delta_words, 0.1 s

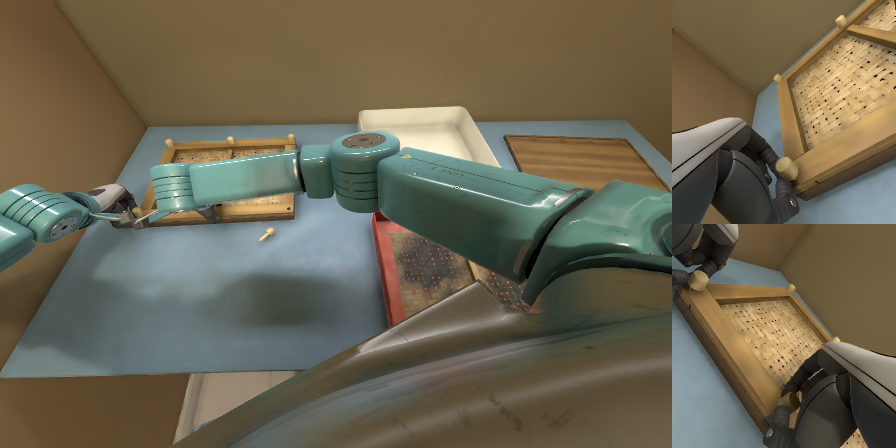R -286 485 345, -1 100 1, -33 -1 95, 2, tips 18 35 104, 18 59 107, 6 45 63. L -471 488 329, -7 100 7, 32 9 -94, 0, tips 17 -42 105, 19 -51 107, 6 -44 71. Base. Head -26 57. Camera 514, 0 84 54, 100 0 0

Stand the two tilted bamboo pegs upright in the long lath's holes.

R down 1 close 2t500499500i500499500m500500500 L left 1 up 1 near 1t501508500i499492499m500500502 B500500500
